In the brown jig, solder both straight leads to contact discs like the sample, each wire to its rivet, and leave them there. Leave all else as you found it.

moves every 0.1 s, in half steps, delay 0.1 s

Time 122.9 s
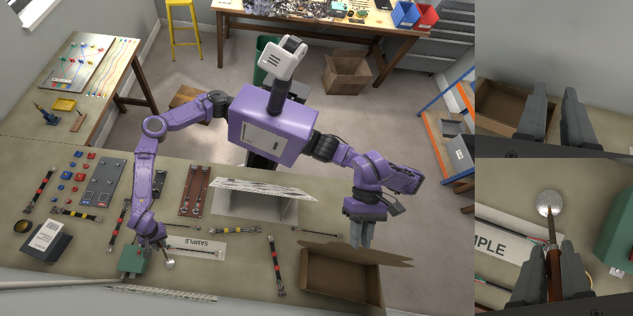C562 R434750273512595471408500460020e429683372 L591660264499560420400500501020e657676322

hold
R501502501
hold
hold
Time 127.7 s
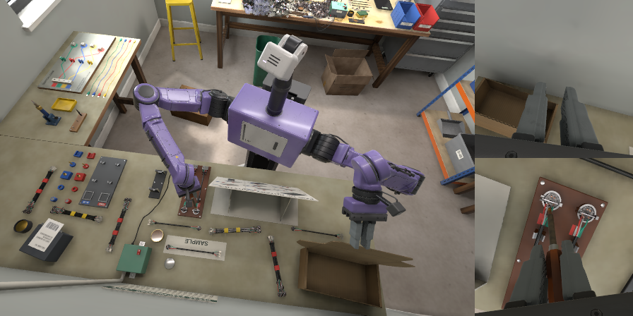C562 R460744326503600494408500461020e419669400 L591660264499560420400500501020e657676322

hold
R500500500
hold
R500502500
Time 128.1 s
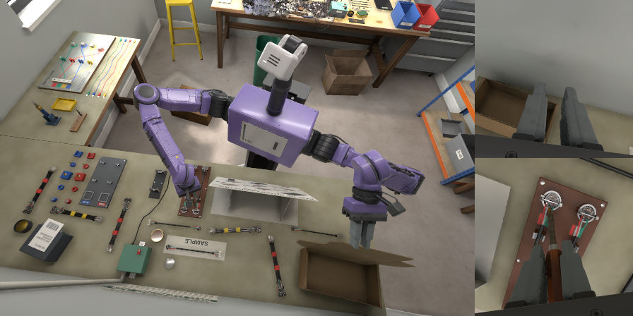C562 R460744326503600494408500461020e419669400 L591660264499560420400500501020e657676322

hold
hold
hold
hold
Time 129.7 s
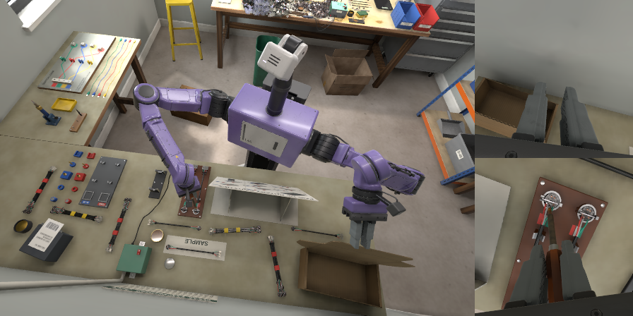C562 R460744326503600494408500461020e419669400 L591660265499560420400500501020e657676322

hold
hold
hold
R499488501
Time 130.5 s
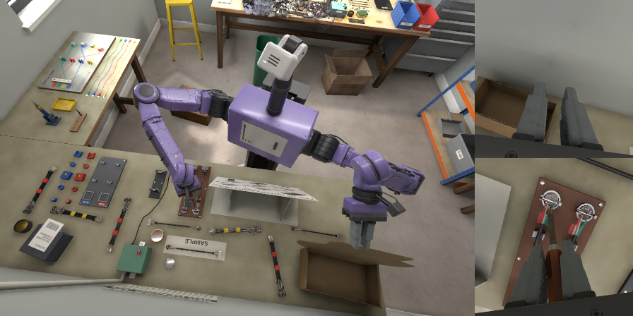C562 R459741326503600494408500461020e419668401 L591660264499560420400500501020e657676322

R411464435
R390480422
R383494417499500499500
R382508419497500500500
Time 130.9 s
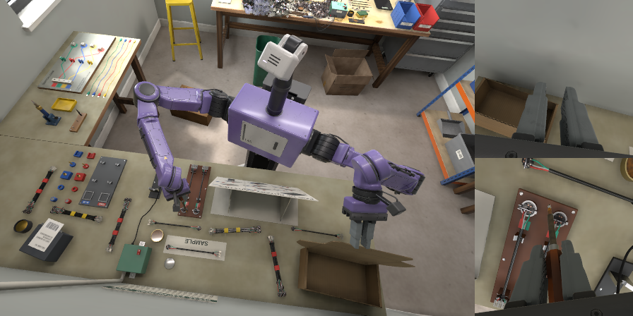C562 R447735317503600494408501461020e420667398 L591660264499560420400500501020e657676322

R386520423494500500500
R391530429494500500500
R397538435494500500500
R413542444494500500500
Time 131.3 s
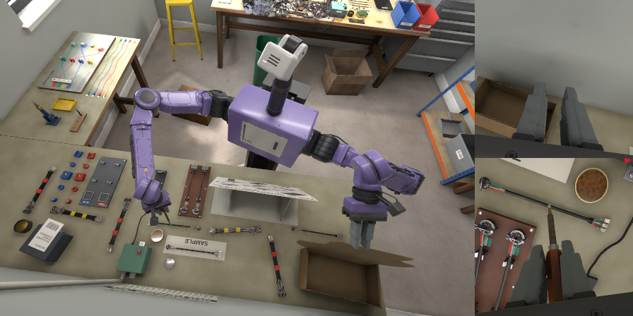C562 R430738305504600493408501460020e422670391 L591660264499560420400500501020e657676322

R433544456494500500500
R456540473
R475536485
R487524495
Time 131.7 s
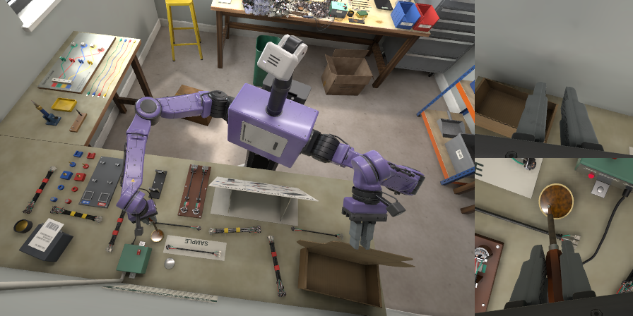C562 R420744298505599491408501460020e422674386 L590660264499560420400500501020e657676322

hold
hold
R500502500
hold
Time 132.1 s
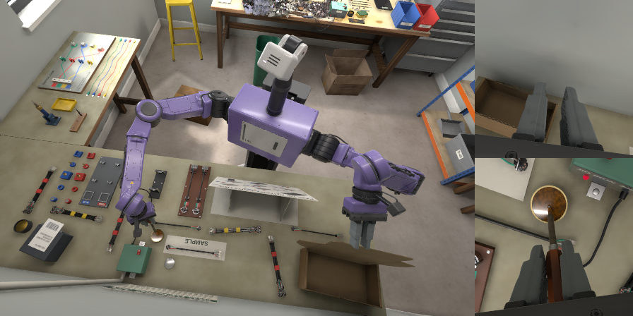C562 R419747298505599490408500460020e422675386 L591660264499560420400500501020e657676322

hold
hold
R502490496500500500500
R506480489499500499500
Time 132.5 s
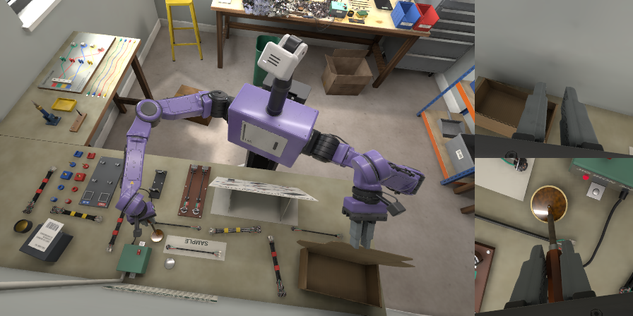C562 R419747298504599490408500461020e422675386 L591660265499560420400500501020e657676322

R518474470494500497500
R533478448487500495500
R548492426483500494500
R558506409479500492500
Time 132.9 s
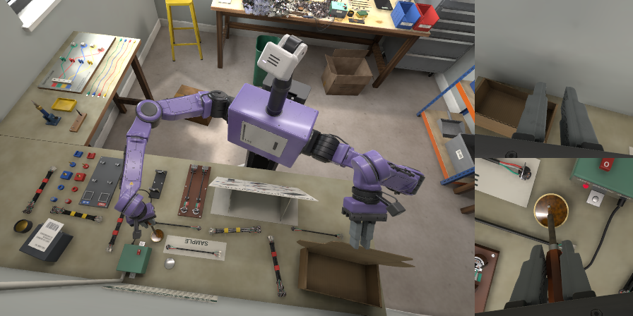C562 R422744294506599487408500461020e424674382 L590660265499560420400500501020e657676322

R561514401478500491500
R559520405478500491500
R549524420479500492500
R536528442483500494500
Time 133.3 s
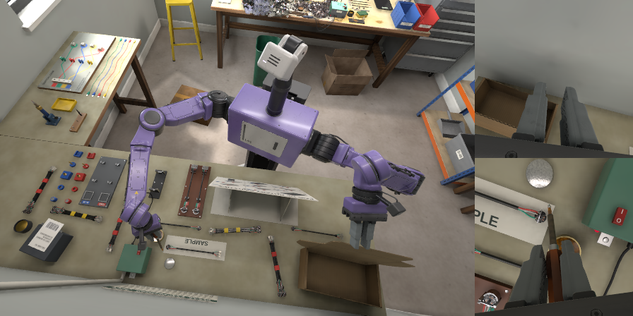C562 R430746279510597477408500460020e428679374 L591660264499560420400500501020e657676322

R521530464
R512528481
R505520490
hold
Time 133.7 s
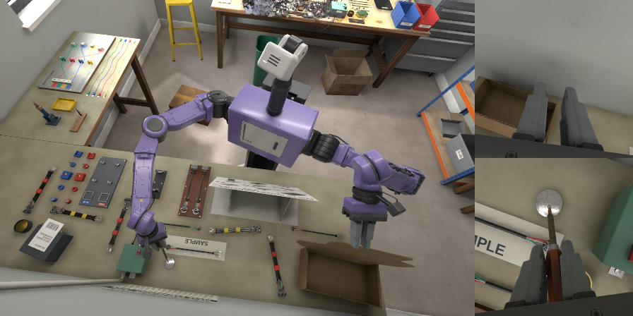C562 R434750274513595471408500460020e429682372 L591660264499560420400500501020e657676322

hold
hold
R501502501500500500500
hold
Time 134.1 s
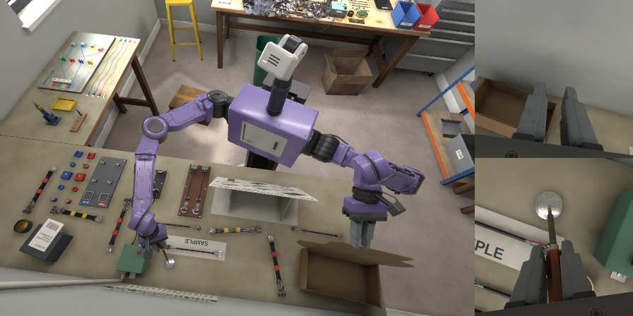C562 R434751273512595471408500461020e429682372 L591660265499560420400500501020e657676322

hold
hold
hold
hold
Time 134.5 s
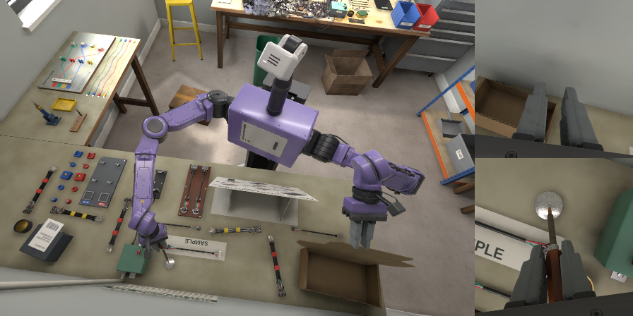C562 R434751273512595470408500461020e429682372 L591660264499560420400500501020e657676322

hold
hold
hold
R501486501
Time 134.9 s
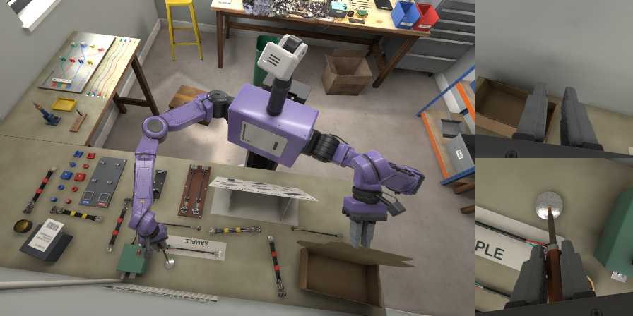C562 R434751273512595470408500461020e429682372 L591660264499560420400500501020e657676322

R504468507503500500500
R512450525508500503500
R524440546513500505500
R541440577521500508500
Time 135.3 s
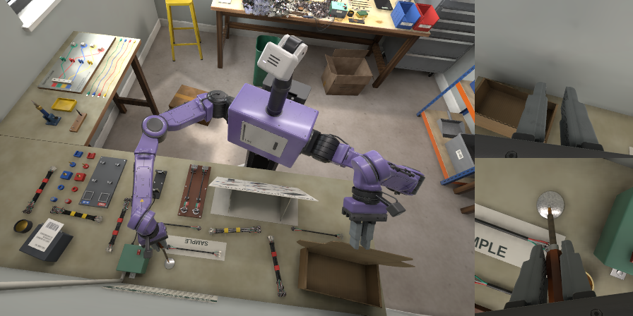C562 R435747275512595472408500461020e428679373 L590660264499561420400500501020e657676322

R552444601526500511500
R562448617531500513500
R561456626529500511500
R560470627525500510500
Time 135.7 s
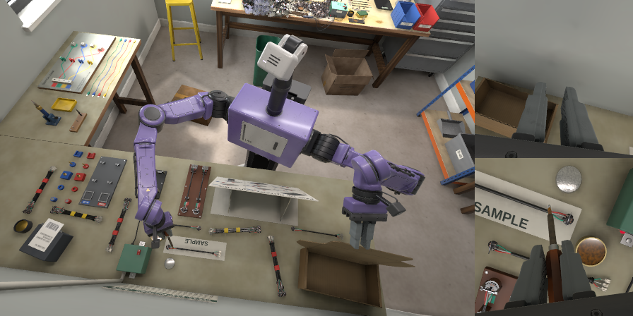C562 R442738289507598484408500461020e426669381 L591660264499560420400500501020e657676322

R558484628518500508500
R555498628
R553504625507500502500
R547510622
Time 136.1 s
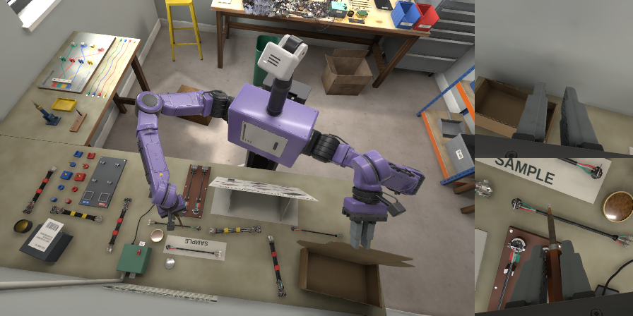C562 R451736307503600492408499461020e423665391 L591660264499561420400500501020e657676322

R542514614
R533520592503500500500
R524528568
R515532537e491520517
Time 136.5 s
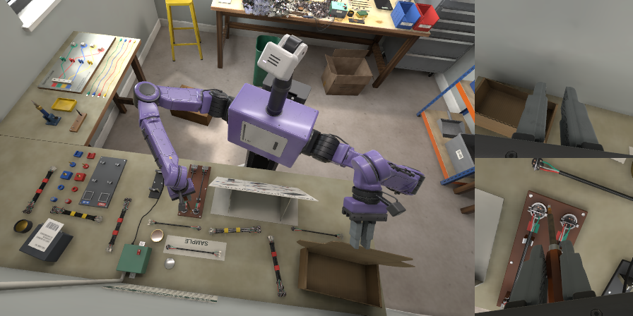C562 R457738323503600493408500461020e419667402 L591660265499560420400500501020e657676322

R509532516
hold
R503512500
hold
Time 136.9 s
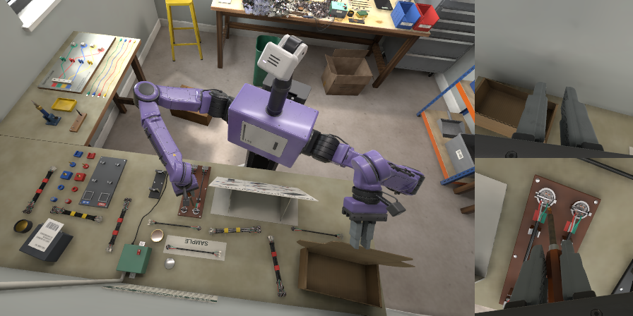C562 R458742326503600494408500461020e419669402 L590660264499561420400500501020e657676322

hold
hold
hold
R501502499
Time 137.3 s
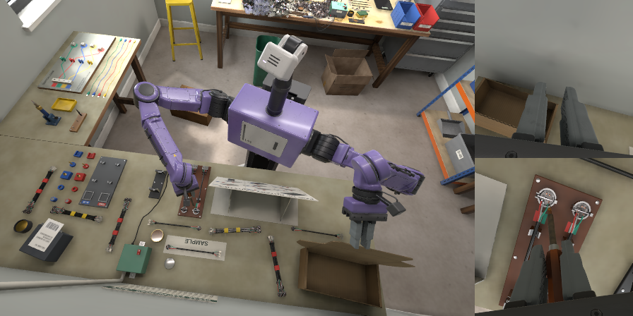C562 R459743327503600494408500461020e419669402 L591660264499560420400500501020e657676322

R503506497
R503508497
R500510497
hold
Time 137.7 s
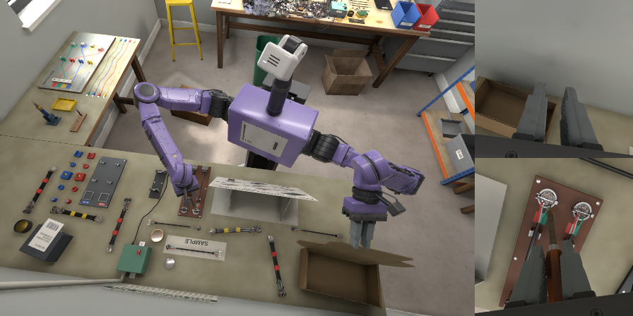C562 R459744326503600494408500461020e419669401 L591660264499560420400500501020e657676322

hold
R500504500
hold
hold
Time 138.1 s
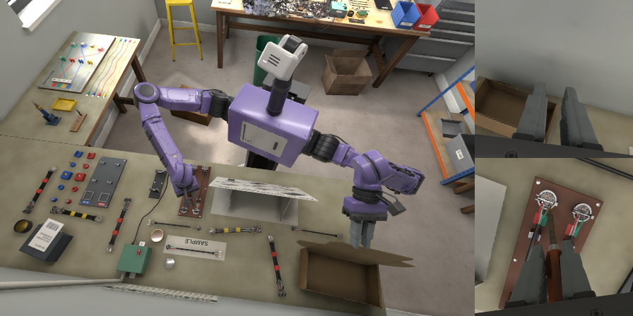C562 R459744326503600493408500461020e419669401 L591660265499560420400500501020e657676322

hold
hold
hold
hold
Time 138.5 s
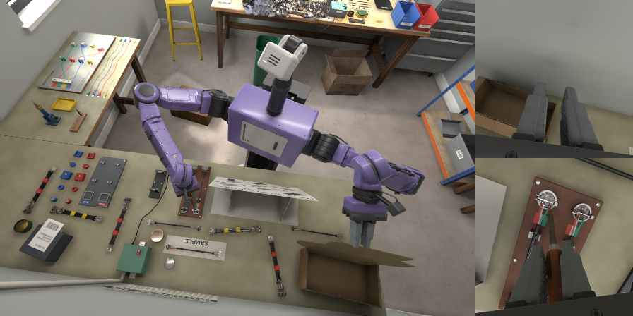C562 R459744326503600493408500461020e419669401 L591660265499560420400500501020e657676322

hold
hold
hold
hold
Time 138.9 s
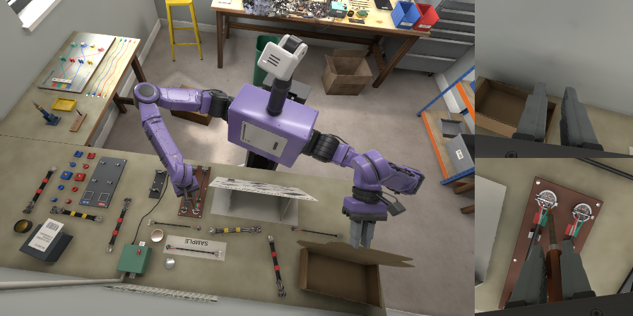C562 R459744326503600493408500461020e419669401 L591660265499560420400500501020e657676322

hold
hold
hold
hold
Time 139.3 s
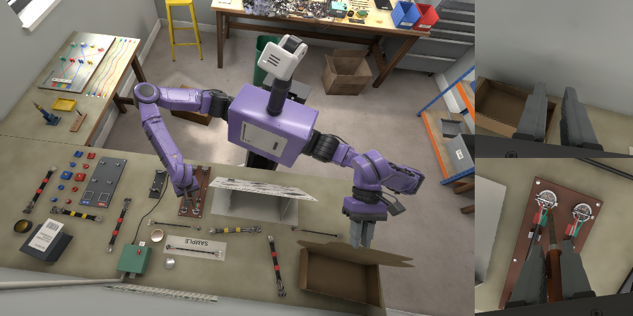C562 R459744326503600493408500461020e419669401 L591660265499560420400500501020e657676322

hold
hold
hold
hold
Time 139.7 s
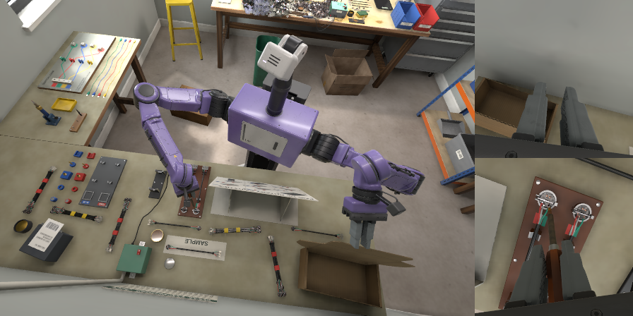C562 R459744326503600493408500461020e419669401 L591660265499560420400500501020e657676322

hold
R499490501
R497478500
R485460492
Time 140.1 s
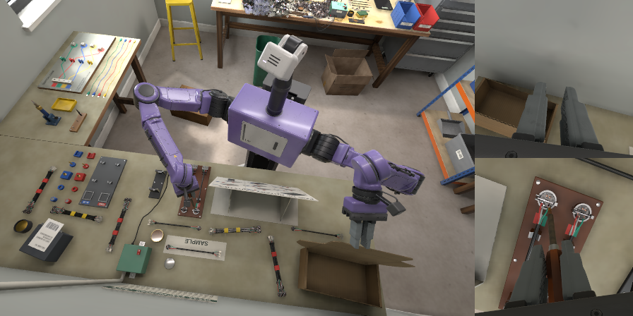C562 R459744326503600494408500461020e419669402 L591660264499560420400500501020e657676322

R468450477
R441454456
R415464437
R396480422
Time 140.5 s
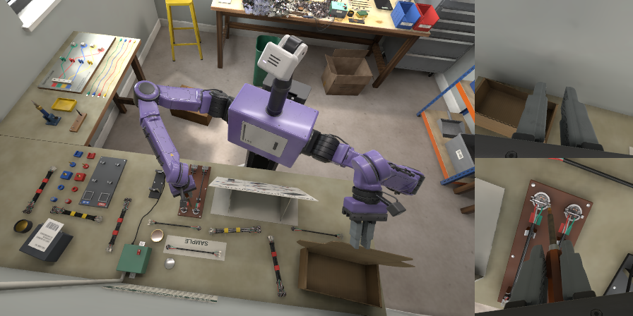C562 R454737323503600494408500461020e420667401 L591660265499560420400500501020e657676322

R386492417
R385508419497500500500
R389520423
R394532429494500500500
